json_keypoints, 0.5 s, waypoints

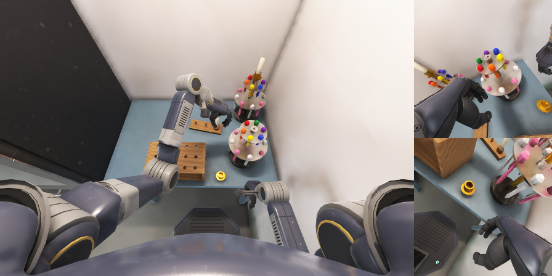R 213 -190 63, -42 1 -91, 91 0 -42, 41, tips 15 19 124, 24 75 126, 7 74 125, -10 40 66, -22 39 60. L 494 -57 248, -9 -1 -100, -25 97 2, 26, tips 15 -26 125, 23 -67 125, 6 -67 125, -10 -40 66, -21 -39 60. Base. Head 0 59. Camera 101 0 786, 52 0 -86, 0 -100 0
{"right": {"points": [263.2, -191.2, 172.0, 185.3, -190.3, 75.9, 240.2, -190.5, 50.4], "thumb": [15.1, 18.9, 124.4], "index": [24.3, 74.6, 125.7], "middle": [6.6, 74.2, 125.4], "ring": [-9.9, 40.1, 65.9], "little": [-21.5, 38.8, 59.7]}, "left": {"points": [505.0, -56.4, 367.7, 488.1, -34.7, 248.6, 499.8, -79.6, 247.8], "thumb": [15.0, -25.7, 124.7], "index": [23.4, -67.0, 125.2], "middle": [6.4, -67.3, 125.5], "ring": [-10.1, -40.4, 65.7], "little": [-21.4, -38.7, 59.5]}, "base": [0.0, 0.0, 0.000], "head": [0.000, 1.028]}

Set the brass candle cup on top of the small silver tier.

{"right": {"points": [262.8, -191.1, 172.2, 184.8, -190.2, 76.1, 239.8, -190.3, 50.6], "thumb": [15.2, 18.4, 124.4], "index": [24.2, 74.6, 125.7], "middle": [6.6, 74.0, 125.3], "ring": [-9.9, 40.1, 65.4], "little": [-20.9, 38.9, 59.1]}, "left": {"points": [436.1, -32.7, 258.2, 414.0, -8.0, 140.6, 412.7, -54.6, 140.2], "thumb": [15.2, -25.9, 124.7], "index": [23.5, -66.7, 125.2], "middle": [6.3, -67.0, 125.5], "ring": [-10.2, -40.4, 65.7], "little": [-21.0, -38.8, 59.6]}, "base": [0.6, -0.6, 0.000]}
